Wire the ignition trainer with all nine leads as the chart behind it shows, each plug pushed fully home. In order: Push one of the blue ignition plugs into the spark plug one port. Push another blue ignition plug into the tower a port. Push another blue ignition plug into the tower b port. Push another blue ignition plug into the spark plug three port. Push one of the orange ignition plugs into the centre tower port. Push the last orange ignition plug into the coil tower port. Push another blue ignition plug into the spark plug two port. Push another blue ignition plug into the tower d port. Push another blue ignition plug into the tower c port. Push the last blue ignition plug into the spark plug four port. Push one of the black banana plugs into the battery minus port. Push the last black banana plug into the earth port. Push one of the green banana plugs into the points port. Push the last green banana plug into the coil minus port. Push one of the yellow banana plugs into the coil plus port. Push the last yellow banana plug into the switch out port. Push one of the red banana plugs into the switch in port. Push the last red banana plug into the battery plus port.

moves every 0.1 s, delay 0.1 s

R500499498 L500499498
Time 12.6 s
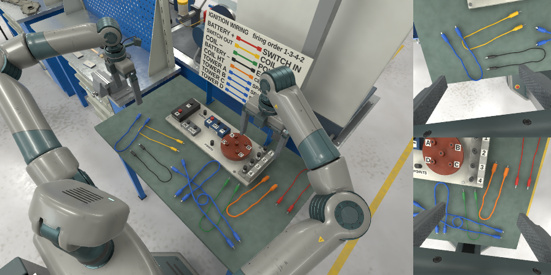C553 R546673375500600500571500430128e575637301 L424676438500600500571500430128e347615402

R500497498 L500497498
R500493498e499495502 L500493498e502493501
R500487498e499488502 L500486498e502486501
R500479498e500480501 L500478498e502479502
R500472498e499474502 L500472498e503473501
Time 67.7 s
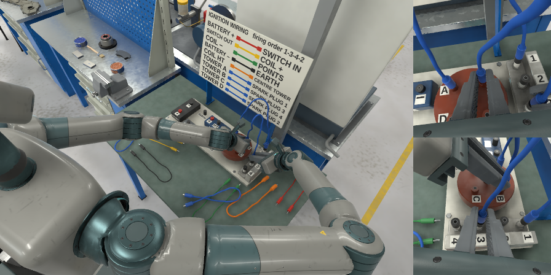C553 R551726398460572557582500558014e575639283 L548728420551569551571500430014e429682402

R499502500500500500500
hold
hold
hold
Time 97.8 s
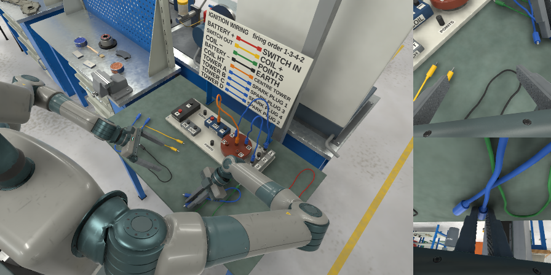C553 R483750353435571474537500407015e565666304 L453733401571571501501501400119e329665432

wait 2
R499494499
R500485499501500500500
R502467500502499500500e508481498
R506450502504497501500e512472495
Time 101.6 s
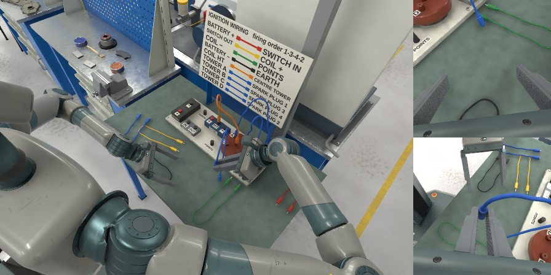C553 R510694365434571524534500594015e573644266 L471736383571571501501500400119e352681429

L501500497
hold
hold
hold
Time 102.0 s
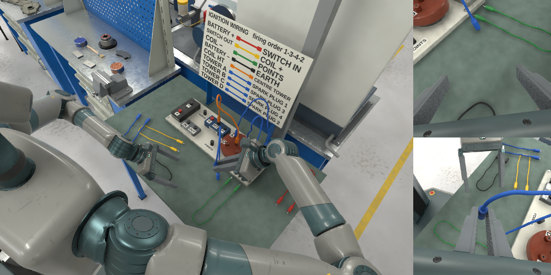C553 R510695366434571524534499594015e573645266 L471736383571571500501499400119e353682429

hold
hold
R498498500
hold
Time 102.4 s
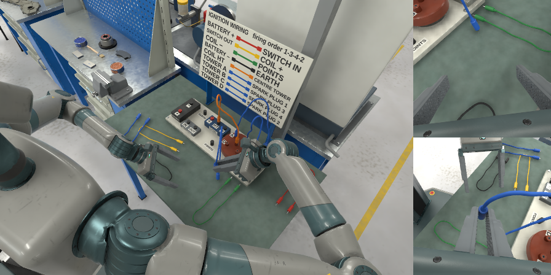C553 R510695366434571524534499594015e573645266 L471736383571571500500499400119e353682429

R498498500
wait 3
L505500500499500500495
L512502500498500500483
L524505501495500499500
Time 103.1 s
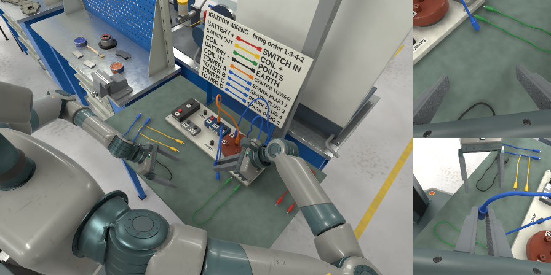C553 R510694366434571524534499594015e573645267 L472736383571571500501499400103e355682429

L534508501493500499488
L541510502491500499500
L545510502491500500488
L546509503490500500500
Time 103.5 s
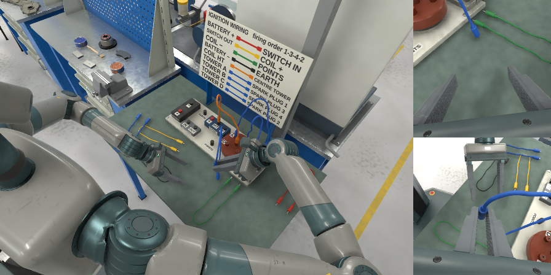C553 R510695366434571524534499594015e573645267 L483739383571570494500491400079e364683429

L546509503490500499487e541494502
L546509503490500499500e541493501
L545509502491500499487
L542508502492500499500
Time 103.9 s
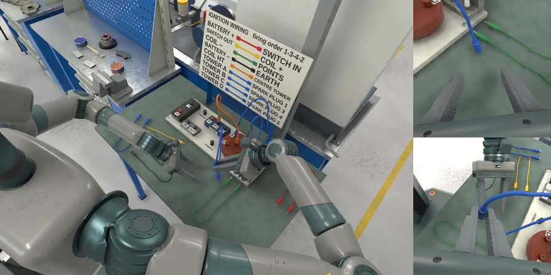C553 R510695366434571524534499594015e573645267 L498743384571569486500480402053e377681430

L538507501494500500488
L533504500496500500500
L527502500498500500495
L520502499
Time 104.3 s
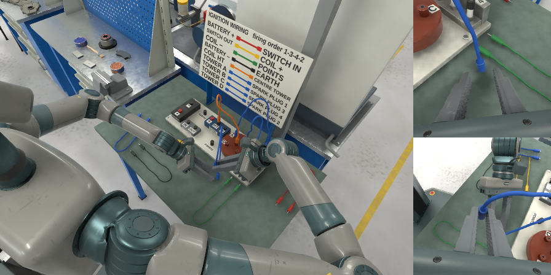C553 R510695366434571524534499594015e573644267 L511745384571568482500474403035e387680428

L514500499
hold
L503499500
hold
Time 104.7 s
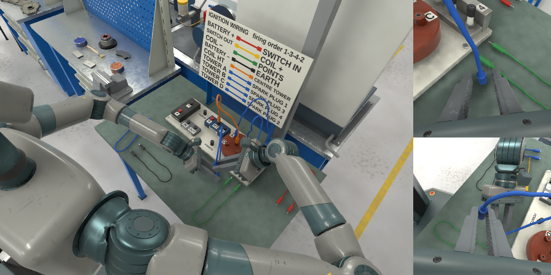C553 R510695366434571524534499594015e573644267 L516746384571568481500473404035e391680427

L499499500500500500465
hold
hold
hold
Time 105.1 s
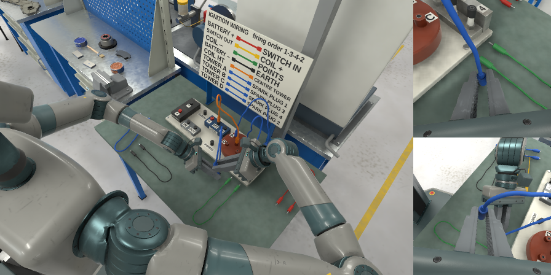C553 R510694366434571524534499594015e573644267 L516746384571568481500473404015e391680427

hold
hold
hold
hold
L498499500
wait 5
R503497502500501499500
R509496504500503499500
R523498510499507498500
R537503515499511498500 L498498499
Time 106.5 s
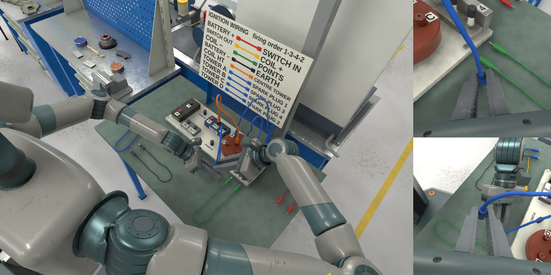C553 R512694367435572525536499593015e573644266 L516746384571568481500473404014e391680427

R550508521499515497500 L499492500
R558513524499518497500 L499483501501500499500
R563516526499520497500 L502471509502498500500
R564517527499521497500e500501502 L504462518504496500500e505477512
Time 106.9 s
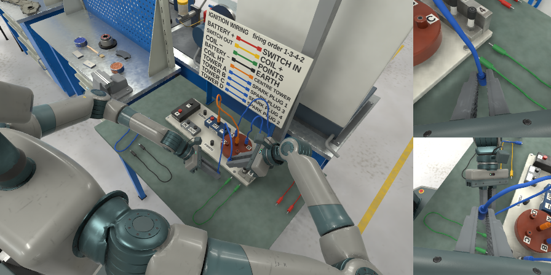C553 R525696372440573533548500588015e573644265 L516744385571568481500473404014e391679428

R565517527500521498500e500503504 L508458531507494501500
R564518527501521498500e500504507 L511457542510491502500
R563518529501521499500e500507510 L513457549511490502500
R558518531502521500500e500508514 L514458553512489502500
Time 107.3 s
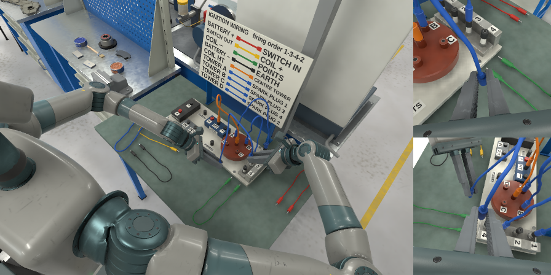C553 R549703382451574546568499573015e573645267 L519730395571570492507481402014e394669433

R544518537503522501500e499513517 L514458555512488501500
R527518544503522501500e499514524 L514460554512488500500
R507521547503520501500 L512470547511489500500
R494523545503517501500 L509483538509491500500
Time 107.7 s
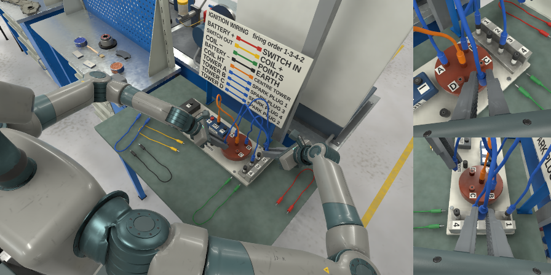C553 R562708392461573556582499558015e573648271 L523719410570571508518493402014e397662435

R489526535503512501500 L506501525506494500500
R489529522502508501500 L503516514
R493526511 L500522506
R496520504 L499519502
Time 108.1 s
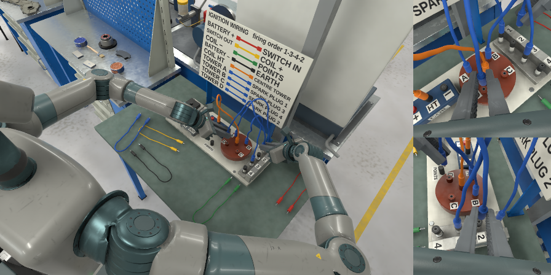C553 R561718405469571564590499544015e572654278 L526719420569570519526500403014e399662434

R497512501 L499511500
hold
hold
hold
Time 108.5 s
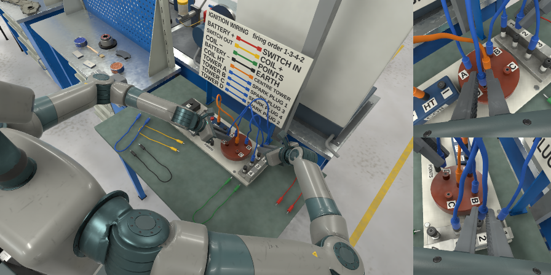C553 R560722405470571564590499543015e571656279 L527723421569570519526501403014e399664433

hold
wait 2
R499501499 L499501500
R499503499 L499503500500500501500
R499506499 L499506500500500502500
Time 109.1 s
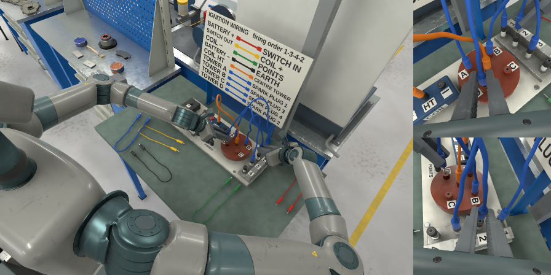C553 R560723405470571564590499543015e571656279 L527723421569570519526501403014e399664433

R499507499 L500507500
R499508499 L500508499
R499508499 L499508499
R499507500 L498508499
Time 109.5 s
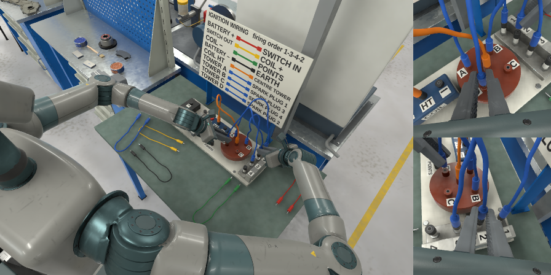C553 R560726405470571564590499543015e571657279 L527726421568571519526501403014e400665432

R498506500 L498507500
R498504500
hold
hold
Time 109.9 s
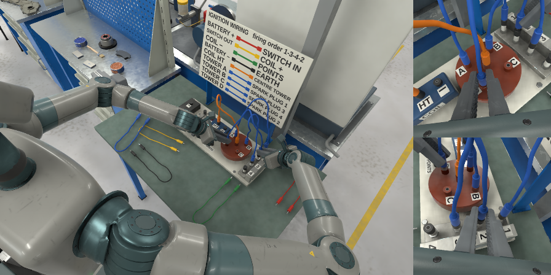C553 R560727405470570564590499543015e571658279 L527728421568571519526501403014e400666431

hold
R499504499 L499504500
R499507499 L499508500
R499511500 L499511500e503502498
R499513500 L499513500e503503497
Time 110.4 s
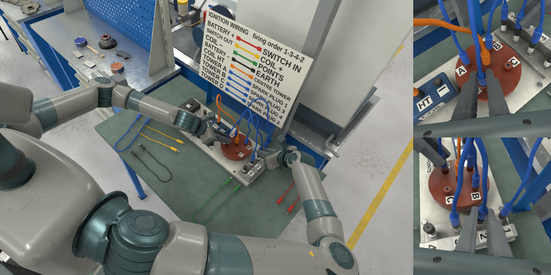C553 R560728405470570565590499543015e570659280 L527728421568571519526501403014e400667431

R499513500 L499513500e503503497
hold
R499506500 L499507500
R499504500 L499504500
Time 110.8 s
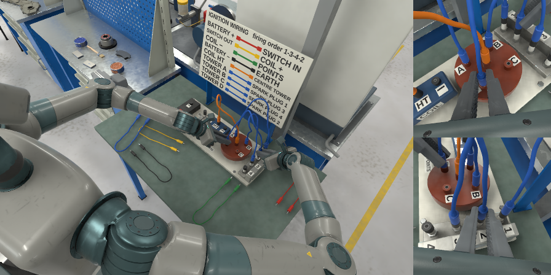C553 R560729405470570565590499543015e570660280 L527730421569570520526501403014e400667431

R499501500 L499501500
R499498500 L498499500
L498498500
hold
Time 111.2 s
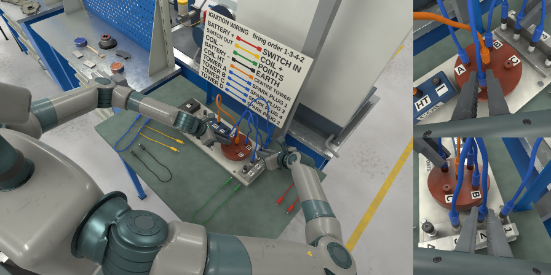C553 R560729405469570564590499543015e570660280 L527730421568571519526501403014e400667431

hold
hold
hold
R499498499500500499514 L498498499500500500515
R499498499500500499512 L498498499500500500512
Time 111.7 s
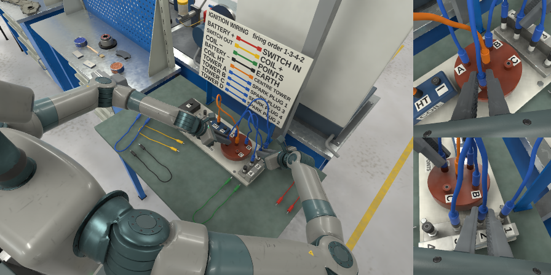C553 R560729405470571564590500543014e570659280 L527730421568571519526501403014e400667431

R498498499
L499499499
hold
hold
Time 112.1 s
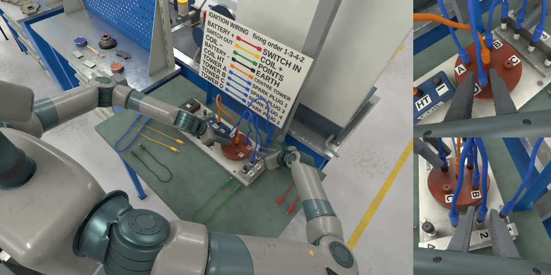C553 R560729405470571564590499543026e570659280 L527729421568571519526501403026e400666431

hold
R500496497 L495496499
R501492494501501501500 L491491498
R504485487 L485483496
R507479480 L479477493501500500500
R510478470500500500500 L472476491504503502500
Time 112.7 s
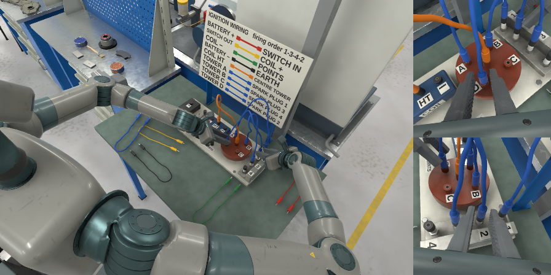C553 R561727404470570565590499543026e571658278 L525727420568571519526501403026e399666432

R510481462 L465479490508506504500
R500489456 L457487488514510507500e481479514
R487498453500501500500e500482460 L451496487519513510500e482478513
R467507453e498483461 L447502491522516512500e482477513
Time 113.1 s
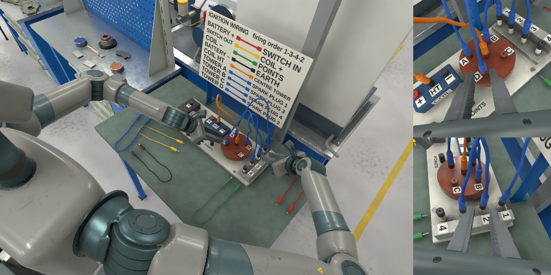C553 R564721393470570565590499543026e572653267 L515721417566572521521509403026e393661436

R452511454500502500508 L446506497523517513500e482476512
R441515456500502500500 L446507509523518514500
R437515458500503500540 L448508519523518515500
R435515460500502501540 L450508526522518515500
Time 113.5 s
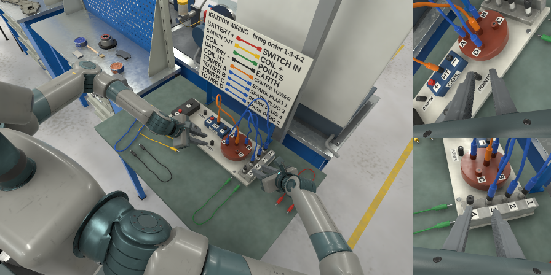C553 R550726377473571565592499540049e570646252 L497722417561574528498537407026e384652441

R435515462500502501540 L451508529522518515500e477468511
R435515466500502501540 L452508531521518516500
R434515472500502501528 L453508531520518516500
R433514479500502501500 L454508531520518516500
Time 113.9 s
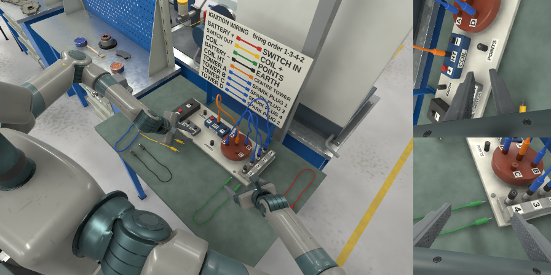C553 R532730366474571566593499538115e569646247 L483725425556576535476554420026e378644444

R433513485500503501500 L453508532520518517500
R441510491 L451508533520518518500e480471505
R455507494 L450507534519518518504e479474503
R471503497501501500500 L450508533519518519500e473485502
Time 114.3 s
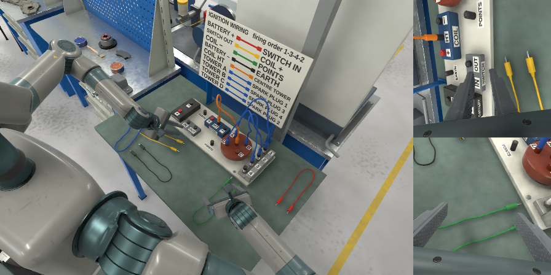C553 R512735360475571566594500535120e565657246 L469728435550577541451564441026e371636446

L451508533519519519511e465497500
L451508533519519520500e461506498
L450508534518519520505e458509496
L450508534518518521500e458510495
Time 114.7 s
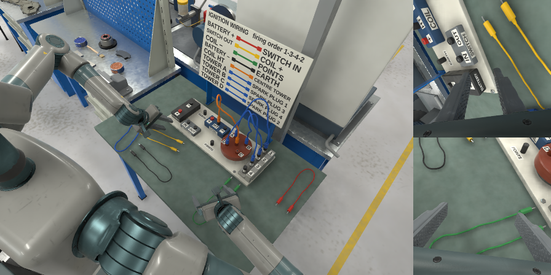C553 R505736360476570567594500534120e564662246 L454730446543577548428561467041e361633446

L450508534517518521500e456509494
L450508533517519521500e458510492
L451508533517519522500e458510491
L451508533516519522500e461512489
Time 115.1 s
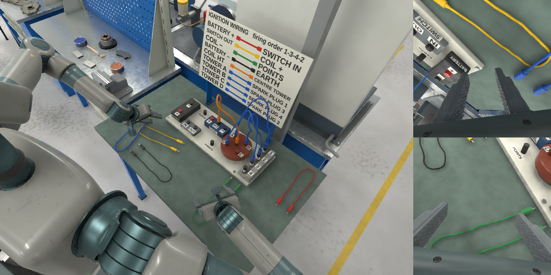C553 R504736360475570567594500534120e564662246 L436733459535576555410544498046e343636444

L451508533516518523500e464507490
L451507532515517522500e466507489
L453507531514517522500e471504490
L460506526512514519500e474504491
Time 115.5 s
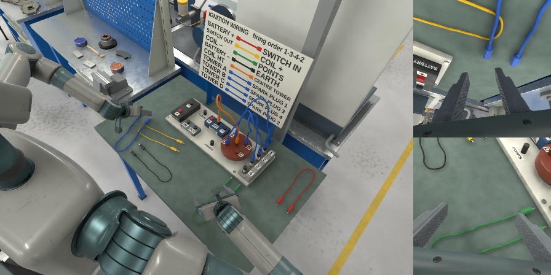C553 R504736360475570567594500534120e564662246 L423736468530574561404522520046e334638441

L470504520509511515500e479508491
L481502512506507509500
hold
hold
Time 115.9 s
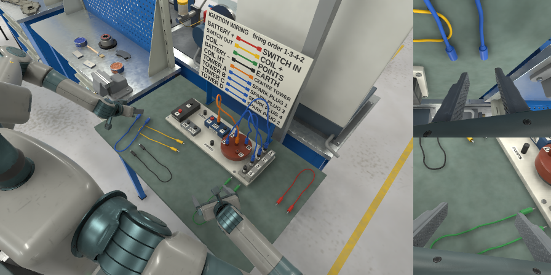C553 R504736360476570567594500534120e564662246 L412738476525571565406501535046e326641438

L498499500
hold
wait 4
R499500499 L501500499
hold
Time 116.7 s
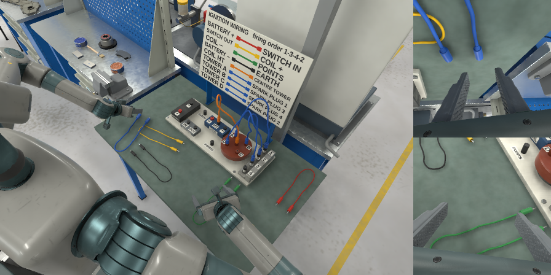C553 R504736360475570567594500534120e564662246 L411738476525571566406500535046e325641438

hold
R500500499
hold
hold
L499502499500500500494
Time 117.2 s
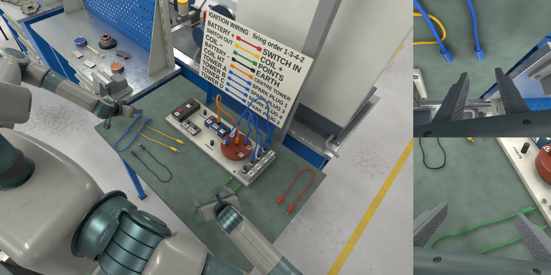C553 R504737360476570567594500534120e563662246 L412738476525571566406500535046e326641438

L499506499500500500484
L498512499
R499499499 L498517499
L498520499
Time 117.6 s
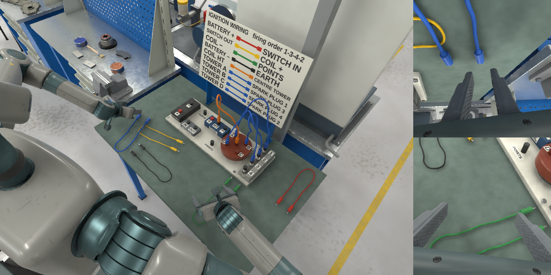C553 R505737360476570567594500534120e563662246 L412741476525571566406500535030e326643438

L498521499
L499519499
L499516499500500500503
L499512499
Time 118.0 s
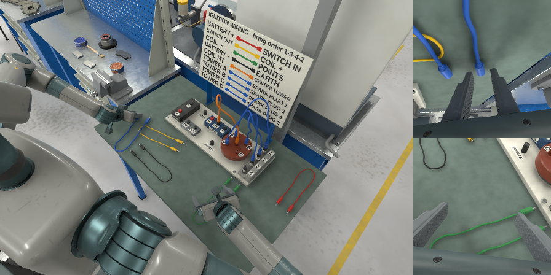C553 R504736360476570567594500534120e563662246 L411747476525571566406500535030e328646438

L500507499500501500496
hold
hold
L499500499
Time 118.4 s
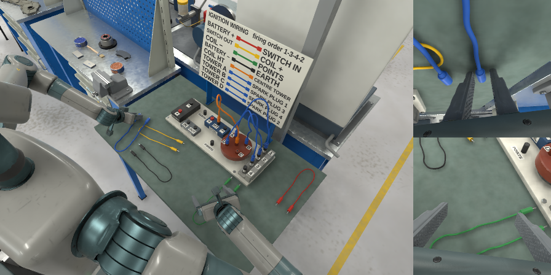C553 R504736360476570567594500534120e563662246 L411750476525571565407500536028e328648438

hold
L499500499500500500472
hold
hold
hold
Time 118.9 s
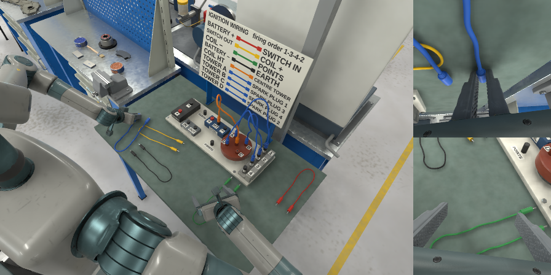C553 R504737360475570567594500534120e563662246 L411750476525571566407500536014e328648437

hold
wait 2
L499493500
L499484500
L499466500500499499500
